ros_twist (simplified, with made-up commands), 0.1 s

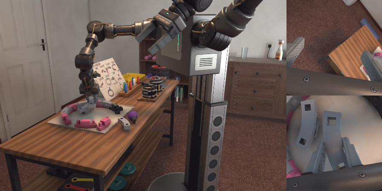R 489 -345 109, -15 -36 -92, -92 40 0, 33. L 419 376 522, 73 -16 -66, -3 -98 21, 110. Base. Camera 698 1062 597, -35 -88 -31, -93 37 0

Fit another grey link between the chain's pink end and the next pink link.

right_twist: {linear: {x: 0.091, y: 0.123, z: -0.002}, angular: {x: 0.01, y: 0.02, z: 1.86}}
right_gripper: {position: 0.000}
left_twist: {linear: {x: 0.000, y: 0.000, z: 0.000}, angular: {x: 0.00, y: 0.00, z: 0.00}}
left_gripper: {position: 0.110}
cmd_vel: {linear: {x: 0.000, y: 0.000}, angular: {z: 0.00}}
